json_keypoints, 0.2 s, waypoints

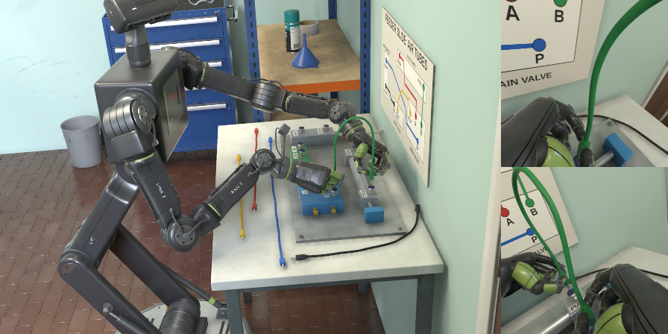R 553 -30 923, 57 62 -54, 77 -63 9, 0, tips 20 38 105, 20 60 107, 6 45 62, -10 43 56, -22 42 51. L 649 -28 923, -10 -71 -70, -99 13 1, 2, tips 18 -36 107, 20 -59 107, 6 -45 62, -10 -43 56, -22 -42 51. Base. Camera 618 -1653 1802, -17 87 -46, 99 15 -8
{"right": {"points": [484.8, -105.2, 987.3, 545.3, -24.2, 921.8, 560.7, -36.8, 923.6], "thumb": [19.9, 37.6, 105.2], "index": [19.6, 59.6, 107.0], "middle": [6.5, 45.1, 62.4], "ring": [-10.2, 42.7, 56.1], "little": [-21.6, 41.6, 50.8]}, "left": {"points": [662.0, 56.9, 1007.1, 638.8, -26.2, 923.1, 660.2, -29.1, 922.7], "thumb": [18.4, -35.6, 106.6], "index": [19.9, -59.1, 107.4], "middle": [6.5, -45.0, 62.5], "ring": [-9.9, -42.9, 56.1], "little": [-21.6, -41.9, 50.9]}, "base": [0.0, 0.0, 0.000]}

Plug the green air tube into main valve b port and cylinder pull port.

{"right": {"points": [485.1, -103.9, 979.6, 545.5, -22.9, 914.0, 561.0, -35.5, 915.8], "thumb": [21.2, 52.7, 96.1], "index": [21.4, 43.7, 97.1], "middle": [6.4, 45.1, 62.3], "ring": [-10.4, 42.8, 55.9], "little": [-21.5, 41.7, 51.4]}, "left": {"points": [662.2, 56.8, 999.7, 639.7, -26.5, 915.6, 659.6, -29.1, 915.3], "thumb": [20.0, -52.8, 95.7], "index": [21.8, -43.8, 98.1], "middle": [6.5, -44.8, 63.2], "ring": [-10.2, -42.8, 56.5], "little": [-21.4, -41.7, 51.2]}, "base": [0.1, 0.0, 0.000]}
